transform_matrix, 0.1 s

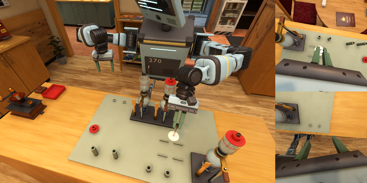R 373 -325 290, 1 1 -100, 30 -95 0, 72. L 668 118 270, 51 -4 -86, -8 -100 0, 10. Base. Camera 1006 38 750, -71 -18 -68, -24 97 -1
right matrix: 0.954 0.299 0.006 0.373 0.299 -0.954 0.007 -0.325 0.008 -0.005 -1.000 0.290; gripper: 0.072
left matrix: 0.859 -0.077 0.506 0.668 -0.067 -0.997 -0.038 0.118 0.508 -0.001 -0.862 0.270; gripper: 0.010
base: 0.000 0.000 0.000

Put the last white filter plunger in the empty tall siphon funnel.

right matrix: 0.954 0.299 0.007 0.373 0.299 -0.954 0.006 -0.325 0.008 -0.004 -1.000 0.290
left matrix: 0.848 -0.198 0.491 0.632 -0.168 -0.980 -0.104 0.088 0.502 0.006 -0.865 0.299; gripper: 0.000
